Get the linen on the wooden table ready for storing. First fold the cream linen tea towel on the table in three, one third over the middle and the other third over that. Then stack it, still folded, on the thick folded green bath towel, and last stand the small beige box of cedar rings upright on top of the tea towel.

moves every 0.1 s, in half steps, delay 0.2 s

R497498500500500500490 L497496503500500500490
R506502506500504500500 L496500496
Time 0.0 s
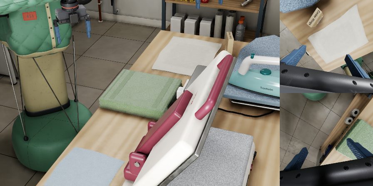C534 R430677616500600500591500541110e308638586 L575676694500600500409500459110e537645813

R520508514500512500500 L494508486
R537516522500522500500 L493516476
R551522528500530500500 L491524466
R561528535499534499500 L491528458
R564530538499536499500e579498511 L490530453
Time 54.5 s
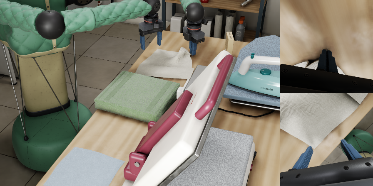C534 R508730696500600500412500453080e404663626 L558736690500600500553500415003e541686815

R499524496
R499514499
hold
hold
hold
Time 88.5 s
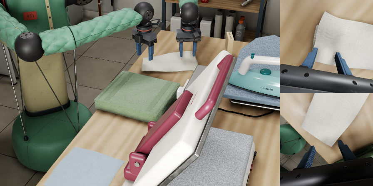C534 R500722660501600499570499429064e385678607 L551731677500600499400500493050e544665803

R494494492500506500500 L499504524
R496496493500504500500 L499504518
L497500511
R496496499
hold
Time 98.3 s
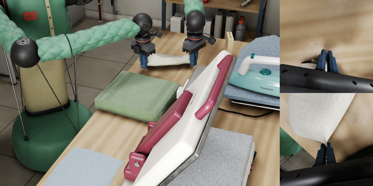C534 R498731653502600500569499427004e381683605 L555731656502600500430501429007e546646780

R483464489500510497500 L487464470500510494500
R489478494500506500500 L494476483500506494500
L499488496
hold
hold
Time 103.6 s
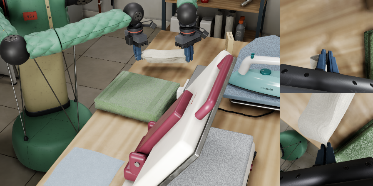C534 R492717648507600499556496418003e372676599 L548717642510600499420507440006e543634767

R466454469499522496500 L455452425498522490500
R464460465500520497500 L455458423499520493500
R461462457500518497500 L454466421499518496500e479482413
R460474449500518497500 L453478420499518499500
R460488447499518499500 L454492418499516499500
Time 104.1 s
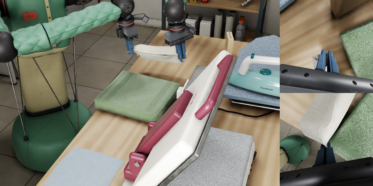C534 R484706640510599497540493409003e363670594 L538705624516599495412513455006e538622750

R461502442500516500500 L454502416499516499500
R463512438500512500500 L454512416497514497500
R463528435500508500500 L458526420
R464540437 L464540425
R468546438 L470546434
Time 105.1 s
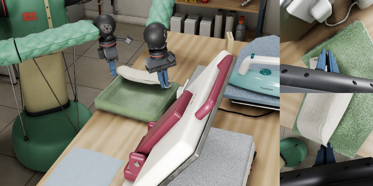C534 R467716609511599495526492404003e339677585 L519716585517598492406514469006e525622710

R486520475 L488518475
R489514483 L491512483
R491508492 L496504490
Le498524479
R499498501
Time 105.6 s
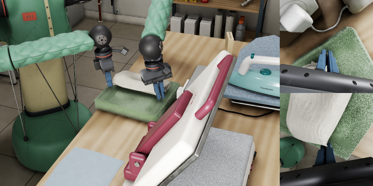C534 R464722601511599495526492404003e334680584 L515723577517598492406514469006e522625701

hold
hold
hold
R496498501
R497498503500500500540 L500496503500500500540
R497498503500500500540 L500496503500500500540
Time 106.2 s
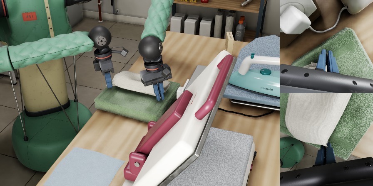C534 R464723600511599495526492404003e333680584 L515723576517598492406514469006e522626700

R497498503500500500540 L501496501500500500540
R499498501500500500540 L499496501500500497540
R499496501500500500527 L499496501500500497526
L496496501500500500500
hold
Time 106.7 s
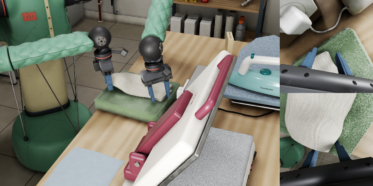C534 R464723600511599495526492404058e333681584 L515723576518598492406514469063e522626700

hold
L499496501
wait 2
R490496502 L496478504
R483492500 L496458507500502500500
R472488500 L493430513500504500500
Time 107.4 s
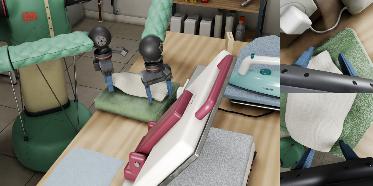C534 R464723600511599495526492404070e333681584 L515723576517598492406514469071e522626700

R466484503 L495414520501504501500
R466480503 L509414540503506503500
R473476502 L530428561504508504500
R483478503 L550452580504510504500
R490482504 L557474587503510503500
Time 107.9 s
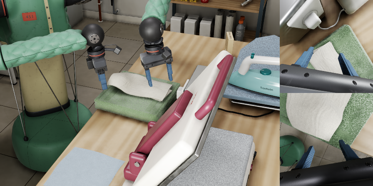C534 R456720600511599495526492404070e328680583 L516705582515599492404513473071e523619707

R493482501 L560486590503508503500e543526573
R492480500 L562486589504508504500
R490478502 L562488589504510504500
R492480503 L562486591504510504500
R493480504 L560484590503508503500
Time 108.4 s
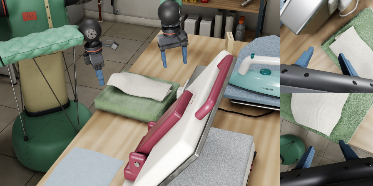C534 R454715600511599495526492404070e325677582 L532700604511599494402510482071e533621731

R493480504 L563486593503508503500
R494480503 L563486590504508504500e523538570
R494480503 L563488590504508504500
R494480503 L563490587504510504500
R492478503 L566490587503510503500
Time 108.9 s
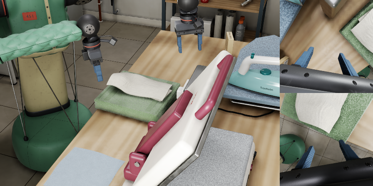C534 R453711601511599495526492404070e324675582 L549697628507600496401506490071e540627755

R493480504 L566492584503508503500
R494484503 L570494583503506503500
R497486503 L573494583503506503500e509540548
R496488501 L574498581e509544545
R496488501 L574498578501504501500e506540540
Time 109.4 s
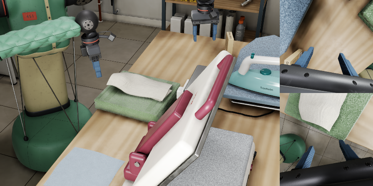C534 R452707602511599495526492404070e324673582 L567696650503600497400503498071e544637775

R494488503 L576500580503506500500e503534537
R494488503 L577500578503506500500e503534531
R496488504 L574498576501504501500
R497490503 L569500567501504501500
R497492503 L556500557503504500500
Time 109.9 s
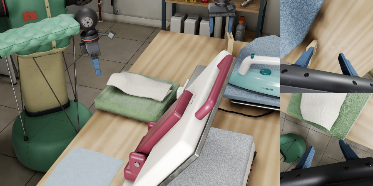C534 R452704602511599495526492404070e323672582 L587697670502600498400502502071e545649790

R496492501 L541498543503504500500
L531498534
R497494500 L516496518
R497496500 L506496508
L497496503500500500500
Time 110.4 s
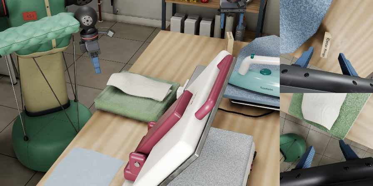C534 R452703602511599495526492404070e323671582 L600697682500600500400500505071e545655797

hold
R500498503500500500460 L496496501500500500482
R513498504501504501460 L497500500
R526500505501508501460 L497506503
R541502507503512503460 L497510503
R551504508504514501477 L497512503500498500500
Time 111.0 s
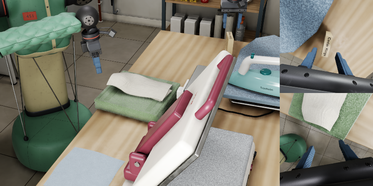C534 R454703603510599495524493403057e325671582 L600698683500600500400500505053e545655797

R560504511504516501500 L496514501
R562508511506518503500 L494518503500498500500
R558520512506520506500 L494528503
R545536511506518508500 L494538503
R524548510502516510500 L496542501
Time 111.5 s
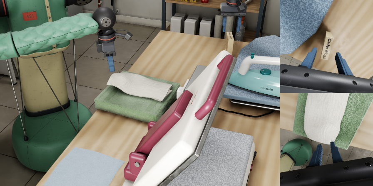C534 R469705605507600498510498401024e339671585 L600703683500600500400500504053e545656798

R502550510500512508500 L496542501
R480540512500506506500 L496536501
R470526513 L496526501
R469520512 L496520501
R475518509 L496516501
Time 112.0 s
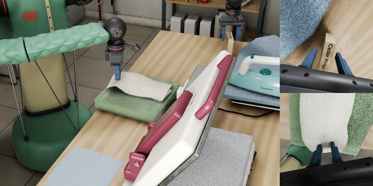C534 R471717607499600500500500400024e347675588 L600714683500600500400500504053e545659798

R482514507 L497512503e505500480
R487510504 L499508501
R492506503
hold
L497494503
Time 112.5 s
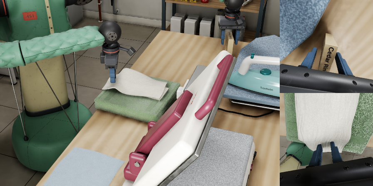C534 R467721609500600500500500400024e343678586 L600719683500600500400500504053e545661798

hold
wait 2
R497494500 L496496501500500500497
R497486500
R497476500
R497466500 L499494501500500500497
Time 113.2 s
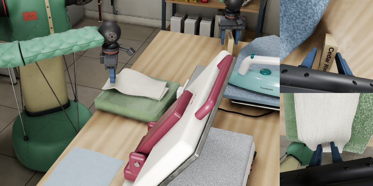C534 R466721609500600500500500400024e343678586 L600719683500600500400500504053e545661798

R494454500
R494446500 L497494503500500500497
R492444500
R490444499 L496496501500500500497
R489456500
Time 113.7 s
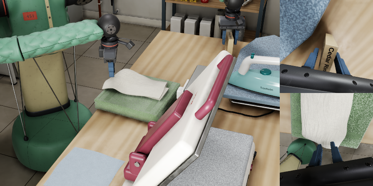C534 R466712609499600500500500400024e342674586 L600719683500600500400500504044e545661798

R490466502 L497496500500500500497
R493482501
L497496503500500500497
R497496500
L497496503500500500497
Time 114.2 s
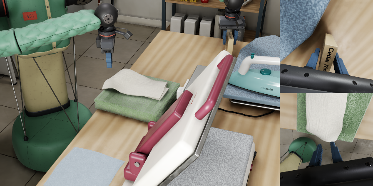C534 R464703609500600500500500400024e341668586 L600719683500600500400500504038e545661798

hold
L496496501500500500497
hold
L494494500499500499497
hold
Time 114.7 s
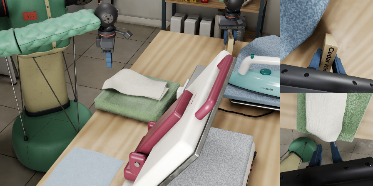C534 R464703609499600500500500400024e341668586 L600719683500600500400500504029e545661798

L496496501500500500497
L497496503
hold
R510500498500504500528
R531502494500510500500
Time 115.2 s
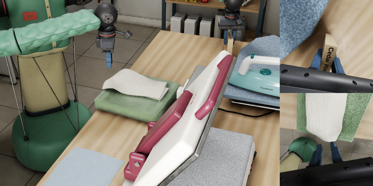C534 R464703609499600500500500400024e341668586 L600719683500600500400500504025e545661798

R556504488500518500500
R580506484499524499500
R596512479499528499500
R602518476499530499500
R599526476499528499500
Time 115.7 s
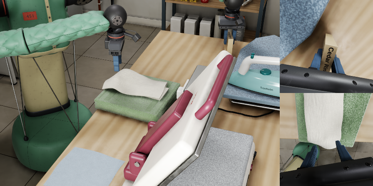C534 R475704606499600500489500401052e351668589 L600719683500600500400500504025e545661799

R590534476499522499500
R580536478500518497500
R566532481500514497500
R552526487499512499500
R538518490499508499500 L496496501
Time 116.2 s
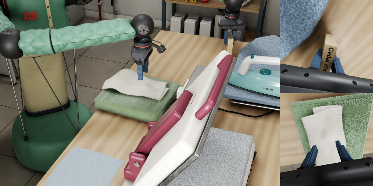C534 R500712600499600501467500406052e373670600 L600719683500600500400500504025e545661798

R523510494499506499500
hold
hold
hold
hold
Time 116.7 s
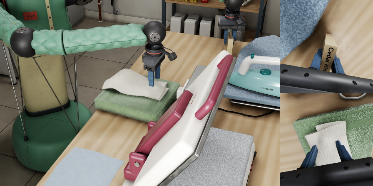C534 R509717598500600500460500408052e382672606 L600719683500600500400500504025e545661799

R499508501
R499518501
R497520503
R497514503
R497510500
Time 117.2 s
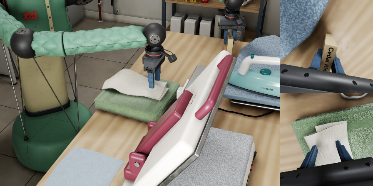C534 R510719598500600500460500408052e382673606 L600719683500600500400500504025e545661799

R497506500 L497496503
hold
R497500503
hold
hold
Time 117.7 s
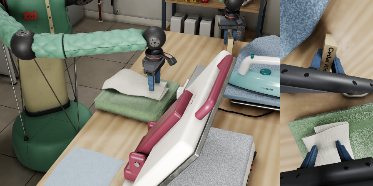C534 R510722598500600500460500408052e382674605 L600719683500600500400500504025e545661799

hold
R499498501
R500500500
R504498499
R508498497
R513498496
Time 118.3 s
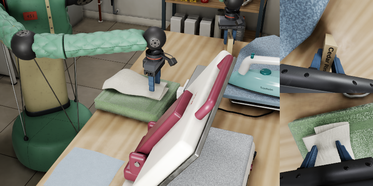C534 R510723597500600500460500408052e383675606 L600719683500600500400500504025e545661799

R513498493
R511496494
R510496496
R507498499
R503498497
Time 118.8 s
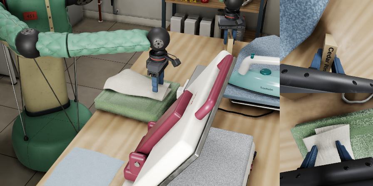C534 R513722596500600500460500408052e386674608 L600719683500600500400500504025e545661799

hold
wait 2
R500498500
R504498499
R511498497
R516498496
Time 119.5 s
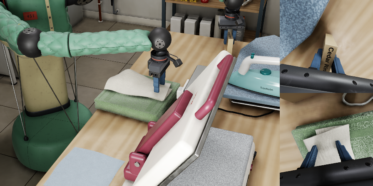C534 R515723595500600500460500408052e388674610 L600719683500600500400500504025e545661799

R518498496
R518498493
R515498493
R511498494
R507498496
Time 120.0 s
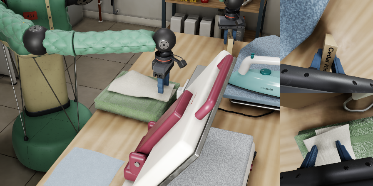C534 R519723594500600500460500408052e393674614 L600719683500600500400500504025e545661799

L497496500
hold
R499498501
hold
hold
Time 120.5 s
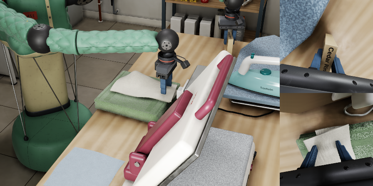C534 R521723593500600500460500408052e396673616 L600719683500600500400500504025e545661798

R501496501
R504498499
R507498499
R504498499 L497496503
R503492500
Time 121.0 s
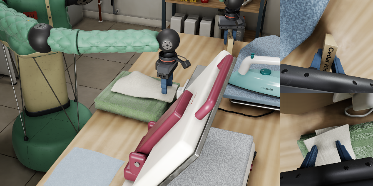C534 R522723593500600500460500408052e397673618 L600719683500600500400500504025e545661798

R499486501
R494472503
R486460506
R468450513
R446448523
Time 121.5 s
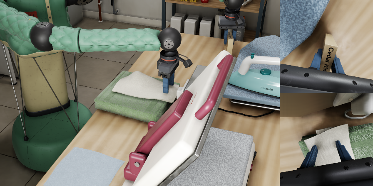C534 R523720592500600500460500408052e398672619 L600719683500600500400500504025e545661799

R421456535
R406474545e422512440
R394488548e416522440
R393496549e417524447
R401500546
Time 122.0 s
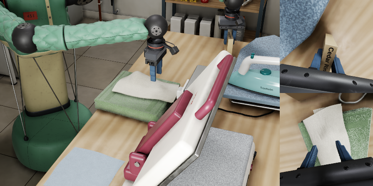C534 R509710599500600500460500408052e382668605 L600719683500600500400500504025e545661799

R408502542
R431504530
R454502519
R477500512
hold
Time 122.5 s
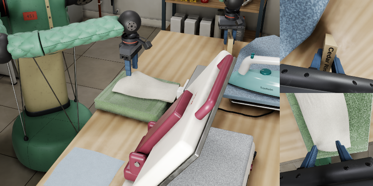C534 R485711609501600499460500408052e360672593 L600719683500600500400500504025e545661799

R496498501
hold
hold
hold
R506510500
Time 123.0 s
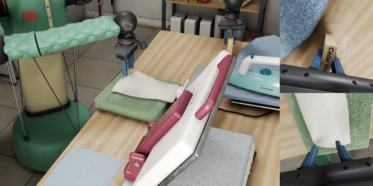C534 R483711610500600500460500408052e358672592 L600719683500600500400500504025e545661798

R513522498
R514528497
R511524497
R508524497
R507522499
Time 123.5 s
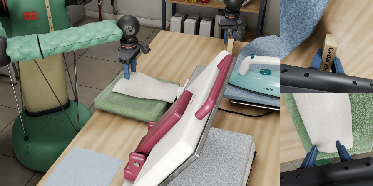C534 R485716610500600500460500408052e360674592 L600719683500600500400500504025e545661799

R507520499
R504516499
R501510499
R499504499
R499500501
